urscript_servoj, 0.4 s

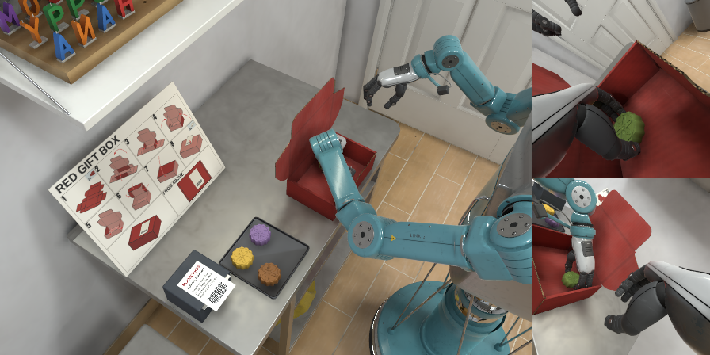R joints 23 24 -8 126 38 -86 -1, 482 -190 173, 18 10 -98, 85 48 21, 36, tips 15 21 124, 21 72 125, 4 72 126. L joints 54 4 -53 63 59 -60 -50, 539 -42 22, 15 0 -99, -11 99 -2, 48, tips 15 -15 125, 21 -77 125, 4 -77 125. Torso joints 319. Base. Camera 204 801 1116, 33 -50 -80, -83 -55 0
servoj([0.4079, 0.4228, -0.1323, 2.2037, 0.6564, -1.4947, -0.0090]) # right
rq_move(160) # right
set_thumb([0.015, 0.021, 0.124]) # right
set_index([0.021, 0.072, 0.125]) # right
set_middle([0.004, 0.072, 0.126]) # right
servoj([0.9362, 0.0723, -0.9201, 1.0959, 1.0356, -1.0397, -0.8676]) # left
rq_move(128) # left
set_thumb([0.015, -0.015, 0.125]) # left
set_index([0.021, -0.077, 0.125]) # left
set_middle([0.004, -0.077, 0.125]) # left
set_torso([0.319])
set_base([0.000, 0.000, 0.0000])

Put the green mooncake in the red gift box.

rq_move(161) # right
servoj([0.9360, 0.0732, -0.9197, 1.0968, 1.0356, -1.0397, -0.8672]) # left
rq_move(124) # left
set_thumb([0.015, -0.013, 0.124]) # left
set_index([0.022, -0.079, 0.125]) # left
set_middle([0.004, -0.078, 0.125]) # left
